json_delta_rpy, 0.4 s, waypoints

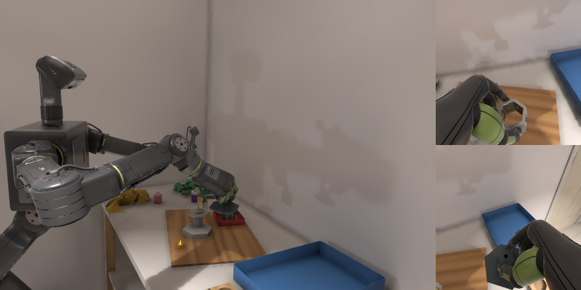R 550 -237 247, 23 51 -83, 90 -43 -1, 10, tips 15 31 123, 16 67 125, 6 45 62, -10 43 56, -22 42 50. L 535 -59 186, 24 -35 -90, -83 -56 -1, 29, tips 15 -17 124, 14 -76 125, 6 -45 63, -10 -43 56, -22 -41 51. Base. Camera 394 -1138 569, 15 97 -18, 99 -14 3

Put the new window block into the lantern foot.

{"right": {"position": {"x": -0.2, "y": -0.3, "z": 0.3}, "grip": 0.00, "thumb": {"thumb_x": 2.3, "thumb_y": 15.8, "thumb_z": -5.5}, "index": {"index_x": 1.9, "index_y": -16.1, "index_z": -4.6}, "middle": {"middle_x": 0.0, "middle_y": 0.0, "middle_z": -0.1}, "ring": {"ring_x": -0.1, "ring_y": 0.2, "ring_z": -0.1}, "little": {"little_x": 0.4, "little_y": 0.0, "little_z": 0.0}}, "left": {"position": {"x": -18.9, "y": 62.0, "z": 50.7}, "rotation": {"roll": -0.1, "pitch": 0.5, "yaw": 1.2}, "grip": 0.14, "thumb": {"thumb_x": 1.4, "thumb_y": -22.8, "thumb_z": -4.9}, "index": {"index_x": 3.1, "index_y": 22.4, "index_z": -4.9}, "middle": {"middle_x": 0.0, "middle_y": 0.0, "middle_z": -0.1}, "ring": {"ring_x": -0.1, "ring_y": -0.4, "ring_z": -0.2}, "little": {"little_x": 0.5, "little_y": 0.4, "little_z": 0.3}}, "base": {"forward": 0.0, "left": 0.1, "turn_left": 0.0}}
